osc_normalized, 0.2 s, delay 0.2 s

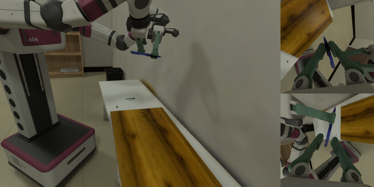R 546 116 435, -19 68 -71, 18 -69 -70, 24. L 585 171 398, 20 -66 -72, 32 -65 69, 9. Camera 798 -448 510, -36 83 -43, 90 43 7

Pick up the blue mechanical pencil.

[-0.006, 0.026, -0.025, 0.003, -0.004, 0.001, 0.51, 0.001, -0.004, 0.006, -0.004, -0.007, -0.010, 0.99]
